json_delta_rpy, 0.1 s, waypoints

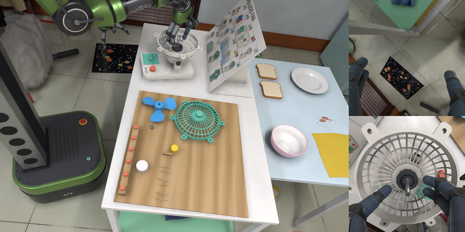R 627 -69 959, -1 -1 -100, -90 -44 2, 53, tips 0 -35 145, 12 35 146, -12 35 146. L 420 307 719, 37 11 -92, -89 -25 -39, 126, tips 0 75 145, 12 -74 147, -12 -74 147. Base. Camera 258 -885 1578, 28 55 -79, 94 -32 11

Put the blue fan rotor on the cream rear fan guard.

{"right": {"position": {"x": -12.7, "y": -18.3, "z": 47.2}, "rotation": {"roll": 1.5, "pitch": -4.5, "yaw": -1.4}, "thumb": {"thumb_x": 0.0, "thumb_y": -1.0, "thumb_z": 0.0}, "index": {"index_x": 0.0, "index_y": -0.5, "index_z": 0.0}, "middle": {"middle_x": 0.0, "middle_y": -0.4, "middle_z": 0.0}}, "left": {"position": {"x": -0.1, "y": 0.2, "z": -0.1}, "rotation": {"roll": -0.1, "pitch": 0.1, "yaw": 0.4}, "index": {"index_x": 0.0, "index_y": -0.1, "index_z": 0.0}, "middle": {"middle_x": 0.0, "middle_y": -0.1, "middle_z": 0.0}}, "base": {"forward": -0.7, "left": 0.1, "turn_left": 0.0}}
